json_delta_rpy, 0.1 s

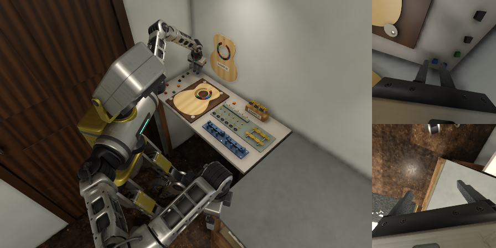R 428 -183 221, 0 0 -100, 0 100 0, 110. L 90 737 38, -7 23 -97, -95 29 14, 28. Base. Camera 476 -446 950, -26 60 -76, 95 31 -8

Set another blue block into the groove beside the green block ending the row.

{"left": {"position": {"x": -0.5, "y": 2.3, "z": -4.0}, "rotation": {"roll": 0.1, "pitch": -0.2, "yaw": -1.0}}}
